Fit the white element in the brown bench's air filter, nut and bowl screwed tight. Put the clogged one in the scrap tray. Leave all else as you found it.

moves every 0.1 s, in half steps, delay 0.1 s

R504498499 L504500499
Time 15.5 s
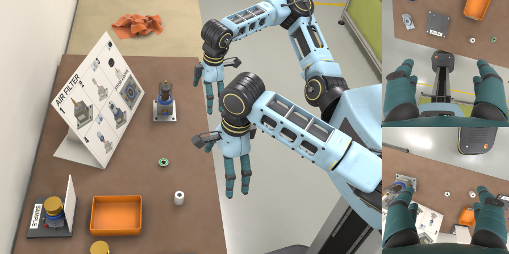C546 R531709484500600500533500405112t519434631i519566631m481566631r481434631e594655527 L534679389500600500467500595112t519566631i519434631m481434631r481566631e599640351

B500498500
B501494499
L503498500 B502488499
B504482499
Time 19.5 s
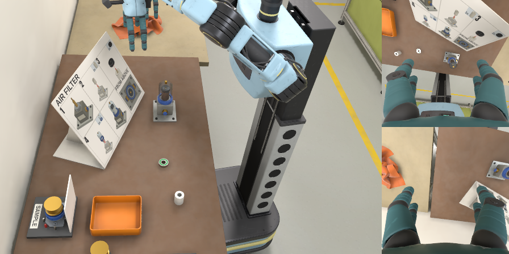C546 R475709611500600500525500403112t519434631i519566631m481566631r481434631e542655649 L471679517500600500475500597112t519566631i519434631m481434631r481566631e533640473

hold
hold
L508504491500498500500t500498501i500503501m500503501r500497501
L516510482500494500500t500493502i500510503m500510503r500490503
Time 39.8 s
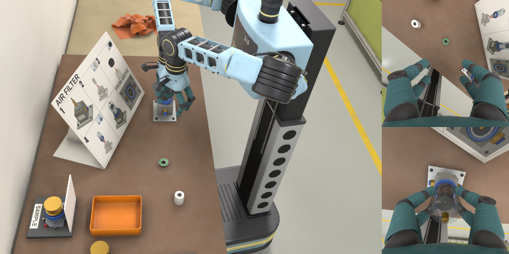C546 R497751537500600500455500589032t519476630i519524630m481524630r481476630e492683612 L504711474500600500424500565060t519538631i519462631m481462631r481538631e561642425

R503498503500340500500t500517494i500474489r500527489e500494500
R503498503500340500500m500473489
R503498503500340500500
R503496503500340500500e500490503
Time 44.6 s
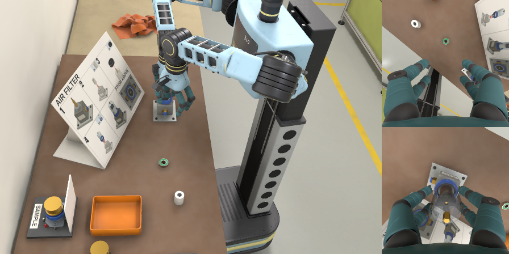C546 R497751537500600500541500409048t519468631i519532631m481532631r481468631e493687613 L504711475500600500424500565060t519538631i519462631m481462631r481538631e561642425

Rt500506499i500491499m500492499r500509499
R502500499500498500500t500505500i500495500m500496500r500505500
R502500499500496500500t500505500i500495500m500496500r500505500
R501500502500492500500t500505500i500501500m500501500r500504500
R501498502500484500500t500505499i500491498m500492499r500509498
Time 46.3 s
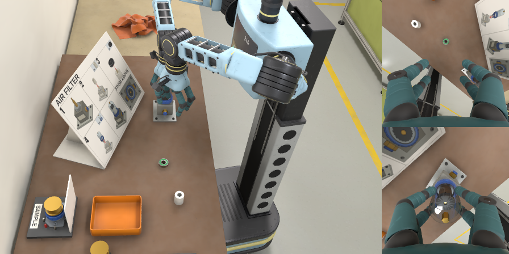C546 R497751537500600500559500581032t519476630i519525631m481525630r481475631e492684612 L504711474500600500424500565060t519538631i519462631m481462631r481538631e561642425

R503498503498342501500
R501498504500342500500e500490497
R501498504501342502500
R500498503501340502500
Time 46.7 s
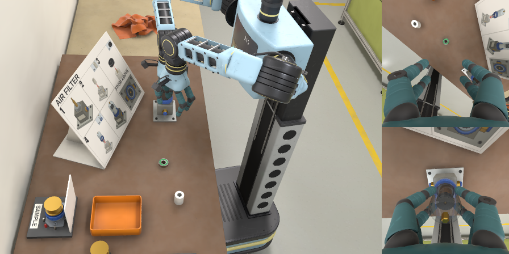C546 R497751537500600500476500597032t519476630i519525631m481524630r481475631e492683612 L504711474500600500424500565060t519538631i519462631m481462631r481538631e561642425

R500498503500340500500
R500498503500340500500
R500498503500340500500
R501498502500340500500e500490503
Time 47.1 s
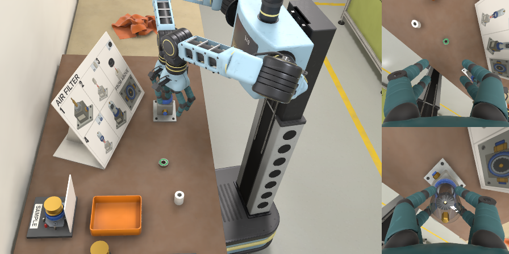C546 R497751537500600500410500543032t519476630i519525631m481524630r481475631e492682612 L504711474500600500424500565060t519538631i519462631m481462631r481538631e561642425

R501498502500340500500
R501498502500342500500
R501498502500342500500
R503498503500340500500e500492500
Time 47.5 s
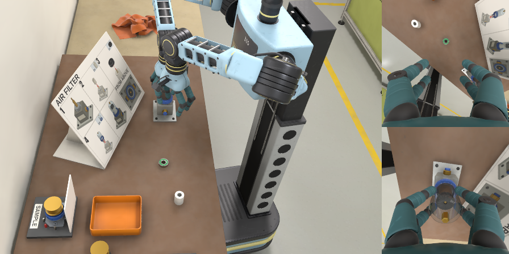C546 R497751537500600500409500458032t519476630i519525631m481524630r481475631e492681612 L504711475500600500424500565060t519538631i519462631m481462631r481538631e561643425

R503498503500340500500
R501498502500348500500t499511497i500480494m500482494r500520493
R501498502500390500500t500504499i500493498m500494498r500507498
Rt500499500i500501500m500501500r500499500
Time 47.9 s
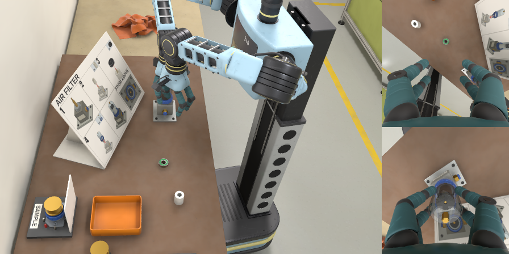C546 R497750537500600500472500404033t519476630i519525631m481525630r481475631e492681612 L504711474500600500424500565060t519538631i519462631m481462631r481538631e561642425

Rt500497500i500503500m500502500r500497500
R501498502500496500500t500499500i500500499m500499500r500499500
R501498502500504500500t500498500i500501500m500501500r500498500
R501498502500516500500t500494500i500505500m500506500r500494500
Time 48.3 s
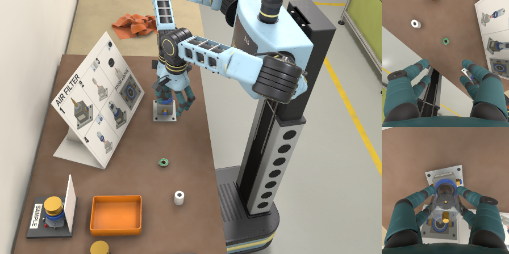C546 R497750537500600500488500401038t519474630i519528631m481527631r481473631e492681612 L504711475500600500424500565060t519538631i519462631m481462631r481538631e561642425

R501498502500554500500t499491500i500508500m500508500r500493500
R501500502500598500500m500508500
R503500500500632500500t499496500i500504500m500504500e500500503
R503500500498648501500t500499500i500501500r500498500
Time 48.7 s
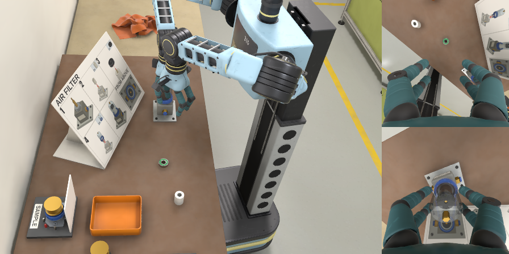C546 R497750537500600500457500410052t519466630i519535631m481534631r481467631e492681612 L504711475500600500424500565060t519538631i519462631m481462631r481538631e561642425

R503498500498654501500t500500501
R501498502500656500500
R501500502500658500500
R501500502500658500500e499502496
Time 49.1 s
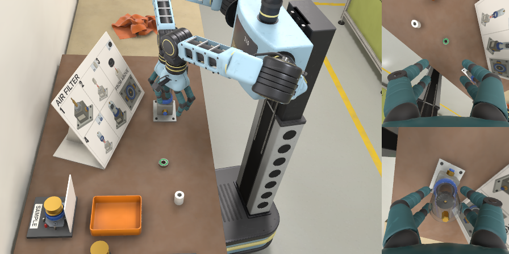C546 R497750537500600500404500472053t519465631i519535631m481535631r481466631e492682612 L504711475500600500424500565060t519538631i519462631m481462631r481538631e561643425

R503500500500658500500
R503498500500656500500r500501500
R503500500500656500500t500506499i500491499m500491499r500509499
R501498502498648501500t500503500i500497501m500497501r500502501e502504499
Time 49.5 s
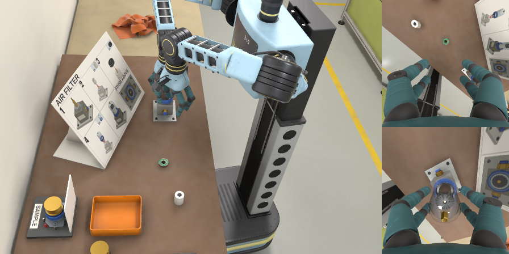C546 R497750537500600500417500555053t519465631i519535631m481535631r481466631e492682612 L504711475500600500424500565060t519538631i519462631m481462631r481538631e561642425

R501500502498610501500t500509498i500487498m500487498r500513498
Rt500499501i500501501m500501501r500498501
R503498500500526500500t500498500r500497500
Rt500496501m500506501
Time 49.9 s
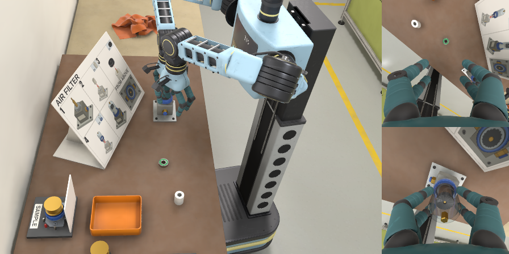C546 R497750537500600500460500592041t519471631i519528630m481527630r481472631e492682612 L504711475500600500424500565060t519538631i519462631m481462631r481538631e561642425

Rm500503500
R501500502
Ri500499500m500499500r500501500
Rt500506499i500491498m500491499r500509499
Rt500505500i500495500m500496500r500504500
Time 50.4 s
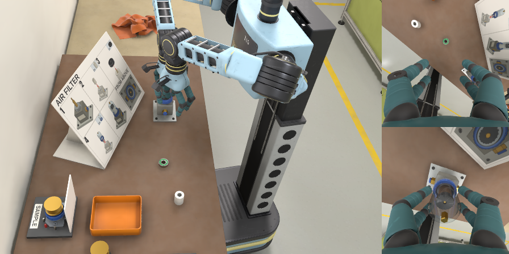C546 R497750537500600500461500592045t519469631i519530631m481530631r481470631e492682612 L504711475500600500424500565060t519538631i519462631m481462631r481538631e561642425

R503500500500498500500t500505500m500496500r500504500
R503498500500496500500t500506499i500490498m500490498r500511498
R501498502500494500500t500515495i500475491m500476492r500526492
R501498502500484500500t500524491i500463482m500464483r500537483
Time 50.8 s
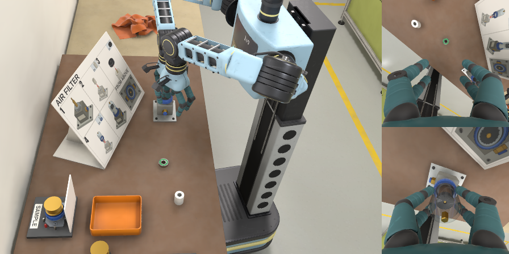C546 R497750537500600500460500592034t519474631i519524631m481525631r481474631e492682612 L504711475500600500424500565060t519538631i519462631m481462631r481538631e561642425

R501496502500444500500i500465483
R501494502500402500500m500467484
R503494500500368500500t499521492
R503492500500352500500e499490496
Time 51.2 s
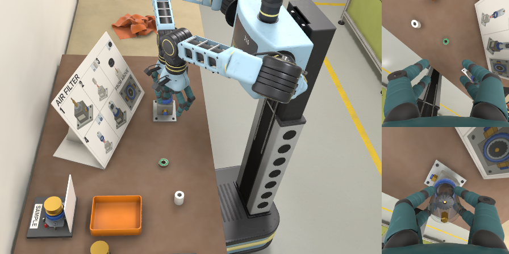C546 R497750537500600500433500574032t520475630i519523630m481523630r481475631e492683612 L504711475500600500424500565060t519538631i519462631m481462631r481538631e561642425

R503492500498344501500e500490497
R503492500498342501500e500488497
R504492502498342501500
R503492503500342500500 L504498502
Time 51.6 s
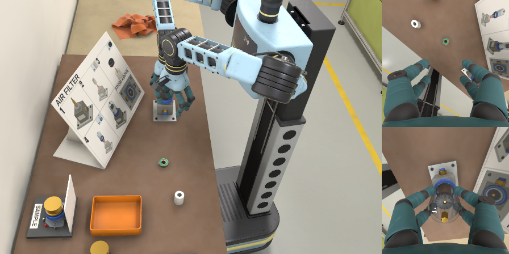C546 R497750537500600500401500487032t519475630i519523630m481523630r481475630e492681612 L504711475500600500424500565060t519538631i519462631m481462631r481538631e561642425

R503492503500342500500
R503492503500342500500
R503492503500344500500e500492500
R503494503500352500500e500490500
